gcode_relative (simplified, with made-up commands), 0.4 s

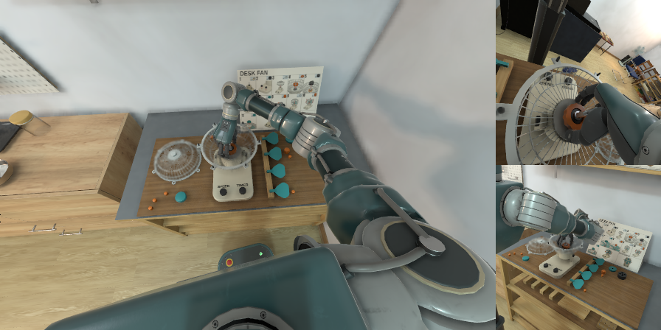R 534 -40 148, 1 0 -100, -79 61 -1, 61, tips 15 9 124, 24 85 125, 6 85 125, -10 41 66, -21 40 59. Base. Head -14 60. Camera 120 -18 726, 48 -11 -87, -23 -97 0

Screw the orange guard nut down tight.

G91 G1 X-0.3 Y-0.7 Z1.4 A-0.3 B0.3 C14.0 S61.3
